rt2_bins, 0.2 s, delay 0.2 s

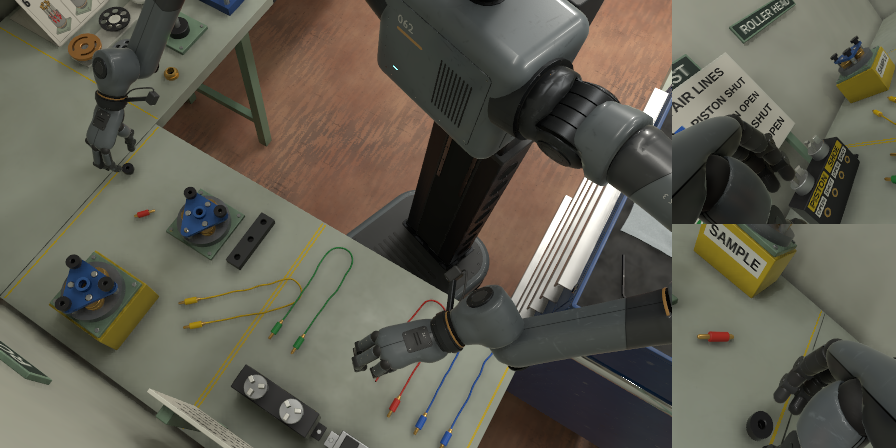R 586 -472 919, 0 0 -100, 94 35 0, 40, tips 17 19 124, 26 75 125, 6 75 124, -13 40 67. L 448 262 1071, 37 -9 -93, -84 39 -37, 36, tips 17 -21 124, 26 -73 125, 6 -73 125, -13 -40 67. Camera 598 357 2023, -24 -32 -92, -78 62 -1

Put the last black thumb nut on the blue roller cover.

0 131 131 118 128 128 128 150 128 128 128 128 128 128 128 128 128 128 128 128 128 128 128 128 128 128 162 128 128 128 128 128 128 128 128 128 128 128 128
